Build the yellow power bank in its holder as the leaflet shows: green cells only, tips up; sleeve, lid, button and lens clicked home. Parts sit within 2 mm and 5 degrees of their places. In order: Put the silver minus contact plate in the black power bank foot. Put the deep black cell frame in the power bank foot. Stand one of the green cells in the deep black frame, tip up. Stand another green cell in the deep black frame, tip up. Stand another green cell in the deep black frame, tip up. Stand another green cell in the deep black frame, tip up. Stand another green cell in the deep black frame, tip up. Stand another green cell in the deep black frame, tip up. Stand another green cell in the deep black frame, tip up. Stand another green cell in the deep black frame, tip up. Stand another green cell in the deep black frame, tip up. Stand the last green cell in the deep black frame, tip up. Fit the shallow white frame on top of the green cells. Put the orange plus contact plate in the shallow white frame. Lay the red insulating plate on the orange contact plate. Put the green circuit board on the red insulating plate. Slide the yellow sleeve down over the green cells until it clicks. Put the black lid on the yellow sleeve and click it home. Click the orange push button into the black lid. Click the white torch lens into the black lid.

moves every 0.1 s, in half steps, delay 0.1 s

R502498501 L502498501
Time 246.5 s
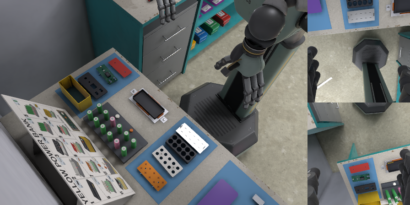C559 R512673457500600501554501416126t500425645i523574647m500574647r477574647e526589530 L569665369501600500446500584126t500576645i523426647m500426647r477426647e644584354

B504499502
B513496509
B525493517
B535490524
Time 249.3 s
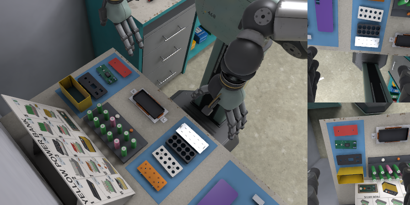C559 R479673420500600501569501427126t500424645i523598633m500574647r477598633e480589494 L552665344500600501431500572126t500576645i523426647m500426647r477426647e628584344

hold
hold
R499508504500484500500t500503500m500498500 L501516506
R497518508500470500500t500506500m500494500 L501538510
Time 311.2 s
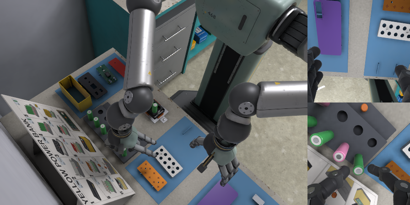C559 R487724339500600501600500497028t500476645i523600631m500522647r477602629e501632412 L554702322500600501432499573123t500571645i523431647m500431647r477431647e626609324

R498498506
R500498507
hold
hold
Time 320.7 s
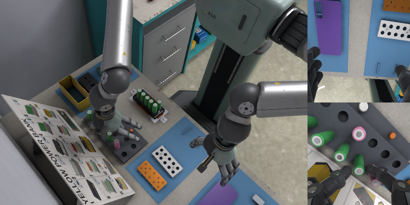C559 R474724353499600501600501497019t500480645i523602629m500517647r477600631e486627424 L554702322500600501432499573123t500571645i523431647m500431647r477431647e626609324

Rt500505500m500495500
Rt500501500m500498500
Rt500503499i500498501m500492497r500501499
Rt500507497i500494505m500486494r500498501
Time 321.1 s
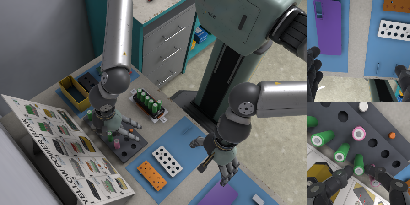C559 R474724353499600501600501497016t500482645i523602629m500516647r477600631e486627424 L554702322500600501432499573123t500571645i523431647m500431647r477431647e626609324

Rt500510496i500494505m500483493r500495504
R501490503i500494505m500485493r500494505
R501474503t500511496i500494505m500484493r500495503
R501462503i500493505r500497502
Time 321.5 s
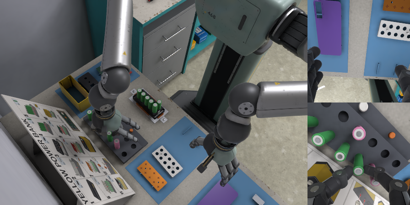C559 R473722353499600501600501497013t500483645i523595635m500514646r477592638e486626424 L554702322500600501432499573123t500571645i523431647m500431647r477431647e626609324

R501458506i500493504r500498502
R509464511i500493504r500494503
R524474525499500502500i500493504r500496502e490472522
R541478544498500503500i500493504r500499500e475468541
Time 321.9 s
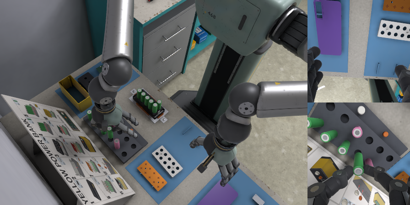C559 R475715354499600501600501497013t500483645i523587640m500514646r477587641e486622425 L554702322500600501432499573123t500571645i523431647m500431647r477431647e626609324

R558472557496500502500i500493504e469464554
R569470567495500504500i500493503
R573468572495500504500
R574468573495500504500
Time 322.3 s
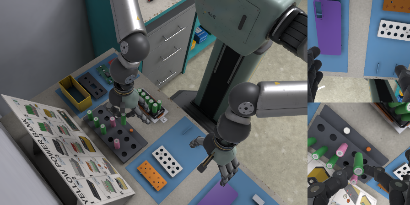C559 R488709367495600497600504497013t500483645i523579644m500514646r477583644e480614437 L554702322500600501432499573123t500571645i523431647m500431647r477431647e626609324

R574470573497500505500e490472541
R576476574497500505500e497472534
R578482575494500506500e500476526
R575490571492500509500
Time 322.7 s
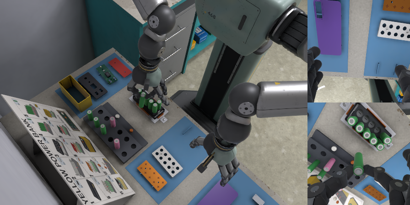C559 R506703384490599492599510497013t500483645i523577645m500514646r477583644e476606449 L554702322500600501432499573123t500571645i523431647m500431647r477431647e626609324

R567502566492500509500
R549524549494500506500
R523548523498500503500
R506560506
